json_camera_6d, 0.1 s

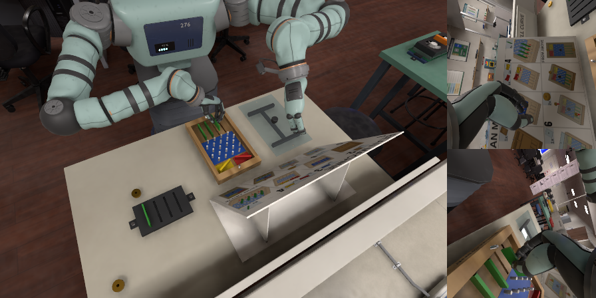R -29 -100 784, 15 74 66, 86 -43 28, 0, tips 13 32 104, 18 44 105, 4 44 105. L 188 -59 566, 43 55 71, 14 -82 55, 14, tips 12 -26 105, 18 -52 105, 4 -52 105. Base. Camera 653, 4 -56 -83
{"right": {"position": [-0.029, -0.100, 0.784], "rotation": [-0.490, -0.524, 0.697, 0.859, -0.425, 0.285], "gripper": 0.000, "thumb": [0.013, 0.032, 0.104], "index": [0.018, 0.044, 0.105], "middle": [0.004, 0.044, 0.105]}, "left": {"position": [0.188, -0.059, 0.566], "rotation": [-0.893, 0.134, 0.430, 0.142, -0.821, 0.552], "gripper": 0.014, "thumb": [0.012, -0.026, 0.105], "index": [0.018, -0.052, 0.105], "middle": [0.004, -0.052, 0.105]}, "base": [0.000, 0.000, 0.000]}

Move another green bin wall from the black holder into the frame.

{"right": {"position": [-0.029, -0.101, 0.785], "rotation": [-0.511, -0.508, 0.694, 0.849, -0.424, 0.315], "gripper": 0.000, "thumb": [0.014, 0.040, 0.101], "index": [0.017, 0.039, 0.103], "middle": [0.004, 0.041, 0.104]}, "left": {"position": [0.188, -0.059, 0.566], "rotation": [-0.892, 0.135, 0.431, 0.142, -0.821, 0.552], "gripper": 0.013, "thumb": [0.012, -0.026, 0.105], "index": [0.018, -0.052, 0.105], "middle": [0.004, -0.052, 0.105]}, "base": [0.000, 0.000, 0.000]}
